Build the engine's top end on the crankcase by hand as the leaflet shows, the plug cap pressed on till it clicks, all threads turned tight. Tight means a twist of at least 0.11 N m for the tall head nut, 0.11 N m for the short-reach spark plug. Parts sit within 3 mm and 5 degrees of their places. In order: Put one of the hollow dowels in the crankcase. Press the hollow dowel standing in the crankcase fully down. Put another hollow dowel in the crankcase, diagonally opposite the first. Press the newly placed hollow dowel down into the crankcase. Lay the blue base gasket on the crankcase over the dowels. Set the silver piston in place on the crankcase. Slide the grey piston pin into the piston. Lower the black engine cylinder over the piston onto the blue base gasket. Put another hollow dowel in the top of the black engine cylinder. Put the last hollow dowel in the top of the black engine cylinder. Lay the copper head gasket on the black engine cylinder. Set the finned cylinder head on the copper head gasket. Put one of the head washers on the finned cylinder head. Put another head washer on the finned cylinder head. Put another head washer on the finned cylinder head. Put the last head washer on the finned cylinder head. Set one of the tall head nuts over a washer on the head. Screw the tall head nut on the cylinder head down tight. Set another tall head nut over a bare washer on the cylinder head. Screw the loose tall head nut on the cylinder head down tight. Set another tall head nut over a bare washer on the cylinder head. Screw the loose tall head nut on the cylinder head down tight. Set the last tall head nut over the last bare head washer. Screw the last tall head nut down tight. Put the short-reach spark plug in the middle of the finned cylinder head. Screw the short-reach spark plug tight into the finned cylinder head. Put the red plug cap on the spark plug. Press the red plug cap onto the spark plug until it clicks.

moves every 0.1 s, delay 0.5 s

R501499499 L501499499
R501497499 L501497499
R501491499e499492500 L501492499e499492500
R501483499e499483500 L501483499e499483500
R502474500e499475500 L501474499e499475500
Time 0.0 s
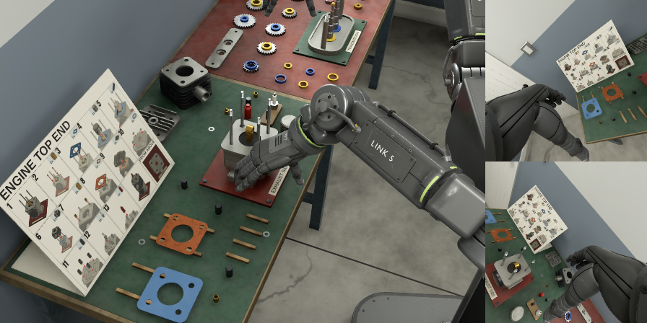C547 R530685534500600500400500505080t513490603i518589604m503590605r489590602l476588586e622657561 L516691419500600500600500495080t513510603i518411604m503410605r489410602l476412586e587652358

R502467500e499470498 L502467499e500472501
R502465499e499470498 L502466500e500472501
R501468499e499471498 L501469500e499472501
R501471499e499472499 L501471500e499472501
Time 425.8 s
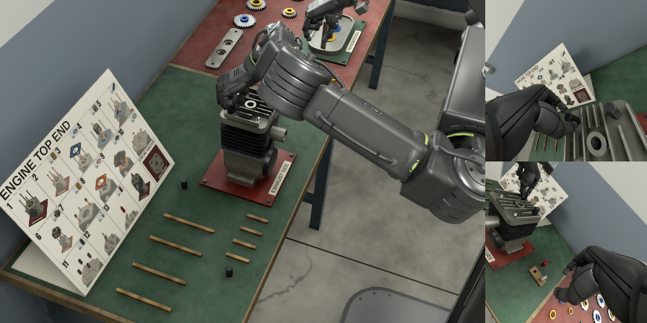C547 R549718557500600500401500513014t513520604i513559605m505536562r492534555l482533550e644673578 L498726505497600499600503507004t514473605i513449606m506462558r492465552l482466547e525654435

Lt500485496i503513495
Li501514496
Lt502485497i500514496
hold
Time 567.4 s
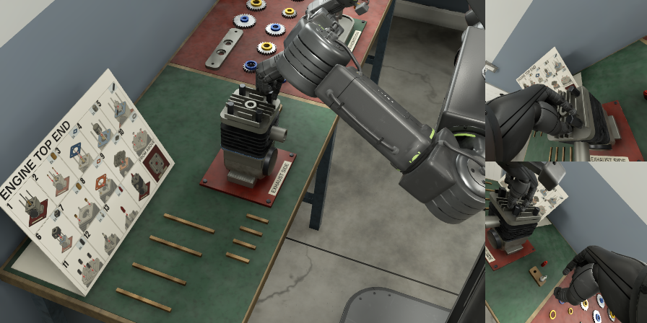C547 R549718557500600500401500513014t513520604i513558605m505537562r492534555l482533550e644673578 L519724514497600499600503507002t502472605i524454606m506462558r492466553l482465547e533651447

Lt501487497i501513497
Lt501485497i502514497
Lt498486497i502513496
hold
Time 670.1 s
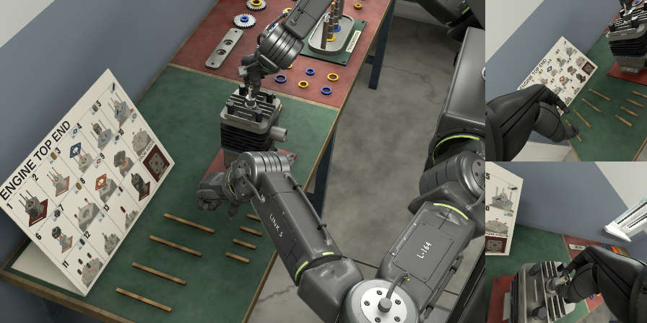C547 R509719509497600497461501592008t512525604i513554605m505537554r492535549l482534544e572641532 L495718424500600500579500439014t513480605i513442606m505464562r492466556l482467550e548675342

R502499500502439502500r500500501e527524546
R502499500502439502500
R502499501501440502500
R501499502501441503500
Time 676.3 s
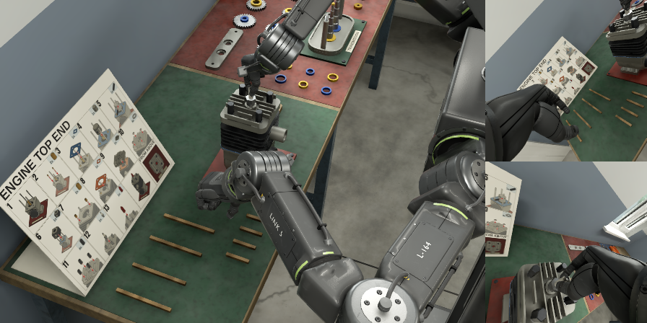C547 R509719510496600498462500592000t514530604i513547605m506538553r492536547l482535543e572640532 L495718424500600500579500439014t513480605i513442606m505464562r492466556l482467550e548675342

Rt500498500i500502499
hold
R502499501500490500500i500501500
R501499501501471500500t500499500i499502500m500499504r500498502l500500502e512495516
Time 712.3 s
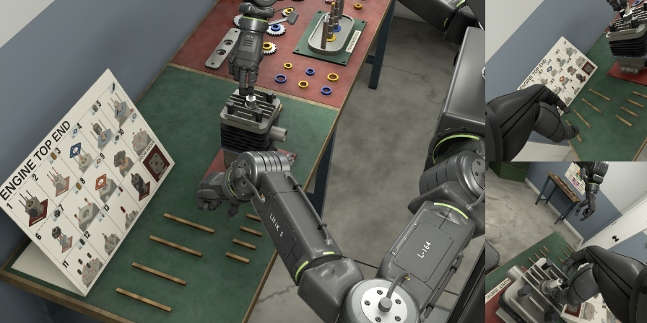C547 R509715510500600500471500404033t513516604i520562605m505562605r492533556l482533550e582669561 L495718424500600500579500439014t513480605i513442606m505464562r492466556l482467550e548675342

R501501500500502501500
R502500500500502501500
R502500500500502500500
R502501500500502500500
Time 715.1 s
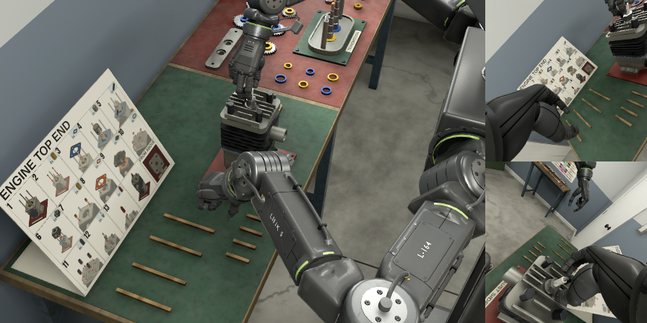C547 R509719510500600500456500410033t513516604i520562605m505562605r492533556l482533550e584669563 L495718424500600500579500439014t513480605i513442606m505464562r492466556l482467550e548675342

R502500500500501500500
hold
R502500500500502500500
R501501500500502500500
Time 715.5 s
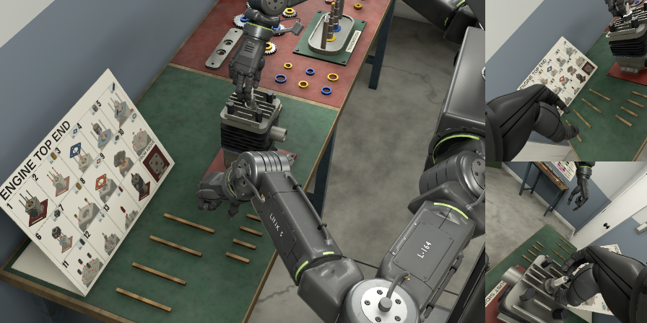C547 R509719510500600500454500411033t513516604i520562605m505562605r492533556l482533550e584669563 L495718424500600500579500439014t513480605i513442606m505464562r492466556l482467550e548675342

R501501500500502500500
R501501500500502500500
R502501500500502500500
R502501501500502500500
R502501501500502500500
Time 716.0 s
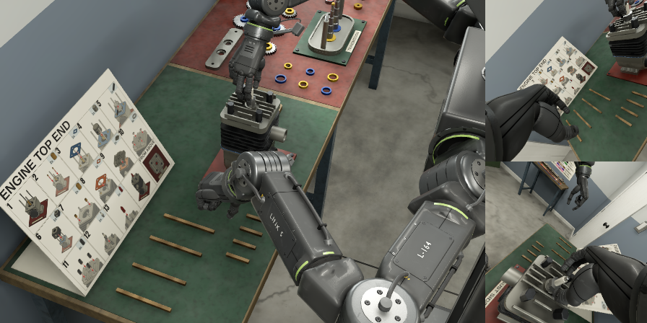C547 R509719510500600500453500412033t513516604i520562605m505562605r492533556l482533550e584669563 L495718424500600500579500439014t513480605i513442606m505464562r492466556l482467550e548675342

R501501501500502500500
R501503500500502500500e499499499
R501507500e499499499
R502510500
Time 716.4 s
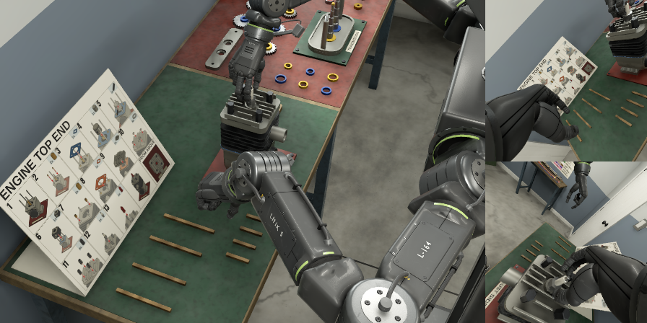C547 R509720510500600500452500413033t513516604i520562605m505562605r492533556l482533550e585669563 L495718424500600500579500439014t513480605i513442606m505464562r492466556l482467550e548675342

R502513500500501500500
R502510500
hold
hold
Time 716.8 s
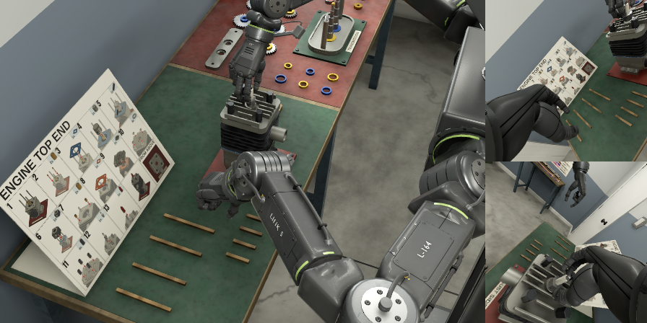C547 R509721510500600500449500414033t513516604i520562605m505562605r492533556l482533550e585669563 L495718424500600500579500439014t513480605i513442606m505464562r492466556l482467550e548675342

hold
hold
hold
R502499500
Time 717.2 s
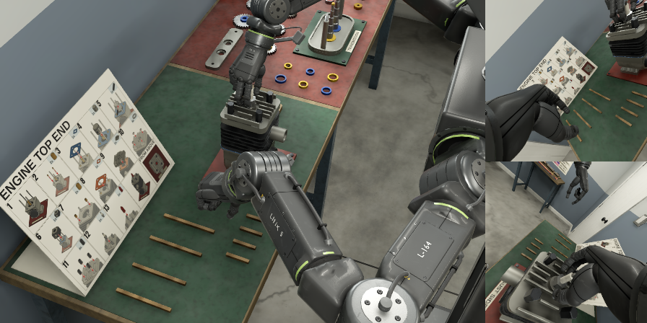C547 R509724510500600500449500414033t513516604i520562605m505562605r492533556l482533550e585669563 L495718424500600500579500439014t513480605i513442606m505464562r492466556l482467550e548674342

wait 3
R501500499t500505500i500495500m500495500
hold
R502500499t500505500i500495500m500495500
Rt500504500i500495500m500495500
R502499500t500504500i500495500m500495500
Rt500504500i500495500m500495500
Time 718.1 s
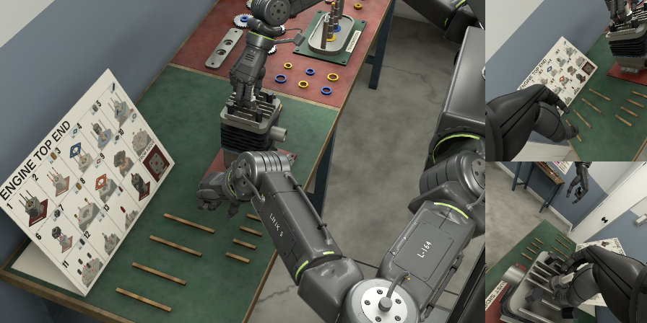C547 R509725509500600500448500414033t513517604i520562605m505562605r492533556l482533550e585669563 L495718424500600500579500439014t513480605i513442606m505464562r492466556l482467550e548674342

Rt500499500i500495500m500497500
Ri500494500m500500499
Rt501512497i499495499m500494498r500500499l500500499
Rt502524492i498492496m500490495r500500497l501500498
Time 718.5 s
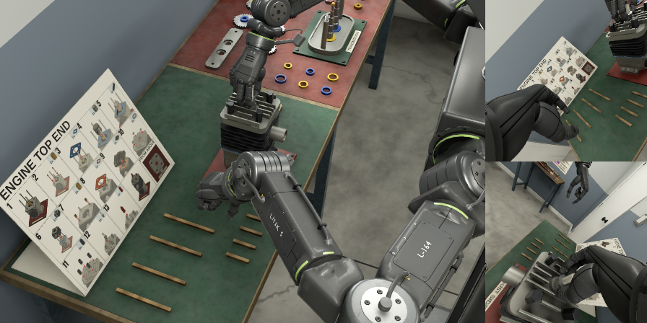C547 R509725509500600500448500414020t513522605i520555605m505555605r492533556l482533550e584669563 L495718424500600500579500439014t513480605i513442606m505464562r492466556l482467550e548674342

Rt502524492
Ri498492496m499489495l501500498
Rm499489496r500500498l501500498
Ri498491497r500500498
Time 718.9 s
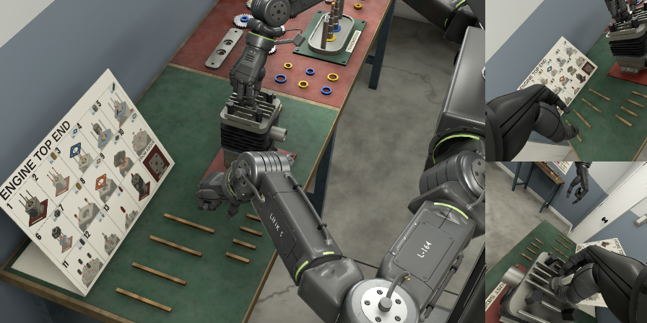C547 R509725509500600500448500414018t513521605i521550606m505553605r492533556l482533550e584669563 L495718424500600500579500439014t513480605i513442606m505464562r492466556l482467550e548674342

Rt502522492m499488495r500500498l500500498
R501499500499503501500r500500498l500500498
R501499500499511501500t502524491i498490497r500500498
R501499500500518500500t502527489i498489496m500487494r500500498l500500498
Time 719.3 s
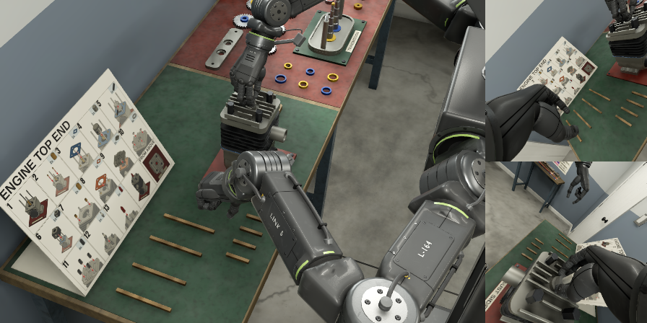C547 R509725509500600500448500414014t513525604i520550605m505553605r492533553l483533548e584669563 L495718424500600500579500439014t513480605i513442606m505464562r492466556l482467550e548674342

R500499500500522500500r500501498l500501498
R500499500500524500500t501526489e503477496
R500499500500524500500
R501499500500524501500t501527488i498488495m500486493r499501499l500501499
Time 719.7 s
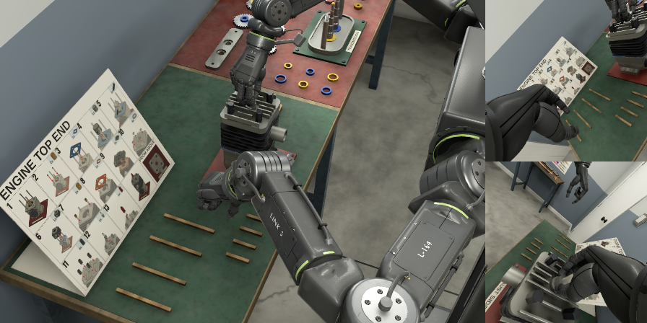C547 R509725509500600500448500415013t514525604i520550605m505552605r492533551l483533546e585669563 L495718424500600500579500439014t513480605i513442606m505464562r492466556l482467550e548674342

R501499500500524501500t501529487
R501499500500524500500r500501499e499480491
R501499500500525500500m498485493r500501499l500501500
R501499500500525500500
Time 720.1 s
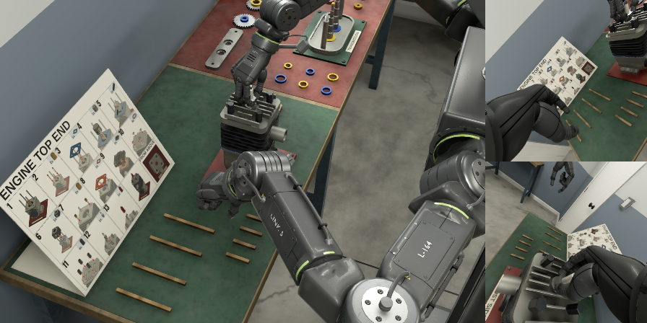C547 R509725509500600500428500431013t514525604i520549605m505552605r492534548l482534543e586665564 L495718424500600500579500439014t513480605i513442606m505464562r492466556l482467550e548674342

R501499500500525500500
R501499500499525500500
R501499500499525500500
R501499500500525501500
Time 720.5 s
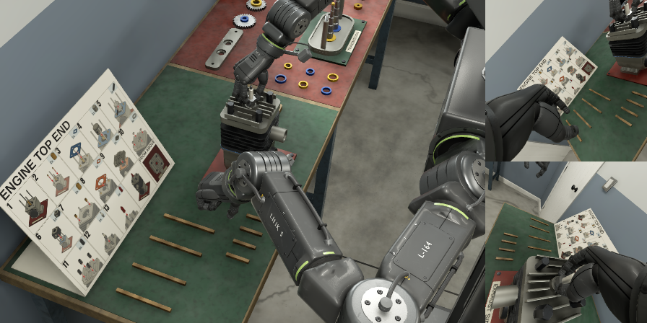C547 R509725509500600500412500453013t513525604i520549605m507552605r492535547l482535543e587656561 L495718424500600500579500439014t513480605i513442606m505464562r492466556l482467550e548675342

R501499500500525501500
R501499500500525501500
R501499500500525500500
R501499501500524500500
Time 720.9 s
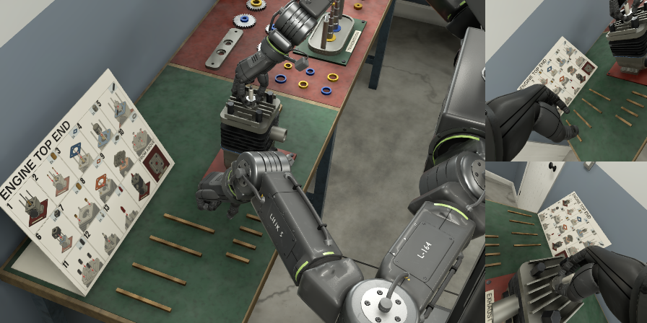C547 R509725509500600500402500479013t513526604i520549605m506553605r492536547l482535543e586652558 L495718424500600500579500439014t513480605i513442606m505464562r492466556l482467550e548675342

R501499501500524500500
R501499501500524500500e487496485
R501499500500525500500
R501499501500525500500
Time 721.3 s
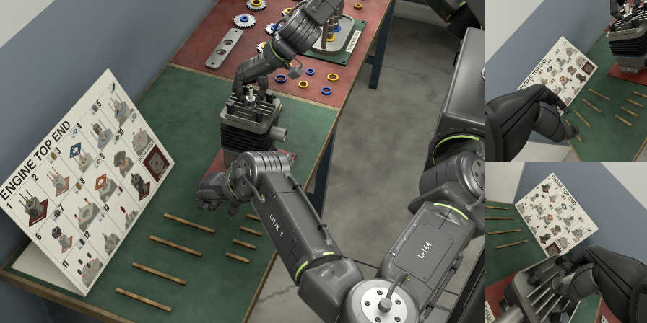C547 R509725509500600500400500507012t512526604i520549605m506553605r492536547l482535543e584651555 L495718424500600500579500439014t513480605i513442606m505464562r492466556l482467550e548675342

R501499500500525500500
R502499501500521501500
R502499501
Rt506528488i498489496m498483492r500501500
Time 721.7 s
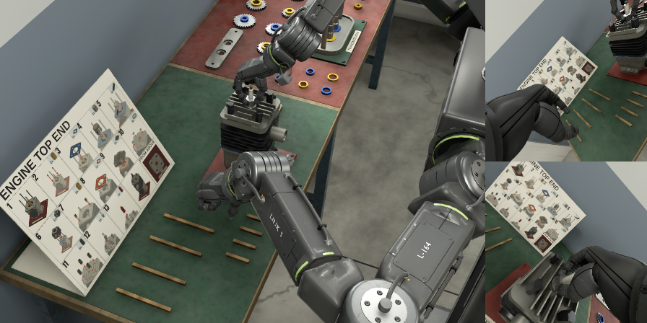C547 R509725509500600500406500534013t512526604i520549605m506553605r492536547l482535543e580650552 L495718424500600500579500439014t513480605i513442606m505464562r492466556l482467550e548675342

R502499501500503500500
hold
Rt506528487i497490496m497482491
Rt505523491i498492497m497485493
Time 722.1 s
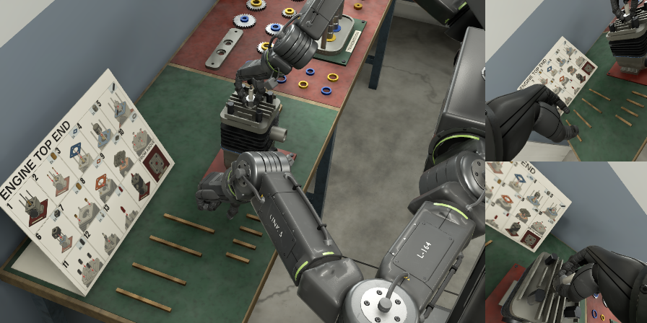C547 R509725509500600500418500557013t510526604i520549605m507554606r492536547l482535543e576649547 L495718424500600500579500439014t513480605i513442606m505464562r492466556l482467550e548674342

Rt502509498i499497499m499494498
Rt500499500i501500500m502500500
Rt500499500i500501500m502501500
Rt500498500i500502500m501502500
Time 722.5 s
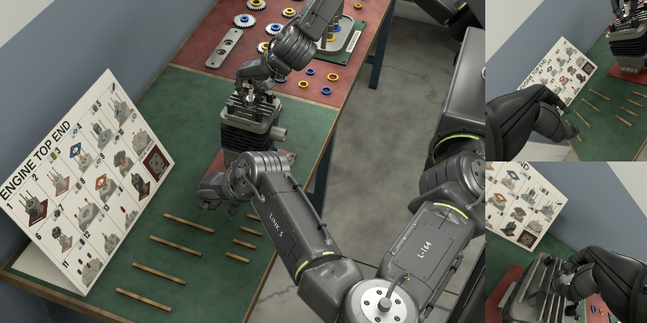C547 R509725509500600501420499560012t511526604i521548605m507554606r492536547l482535543e575649546 L495718424500600500579500439014t513480605i513442606m505464562r492466556l482467550e548674342

Rt500498500i500502500m501502500
Rt500496500i500506500m501504500r500500501l500500501
Rt501493500i499513500m499508499r500499504l500498502
Rm498505499r500499503l501497503
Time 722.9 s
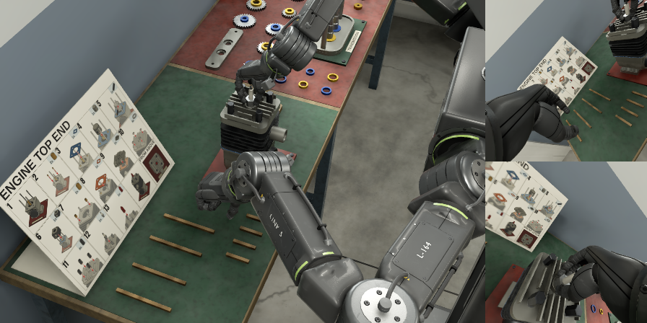C547 R509725509500600501420499560015t511524605i521550605m506555606r492536547l482535543e575649545 L495718424500600500579500439014t513480605i513442606m505464562r492466556l482467550e548674342

Ri499506500r500498505l500499503
Rt501499500r500500503l500500502
Ri500499500r500500503l500500502
Rr500500502
Rl500500501
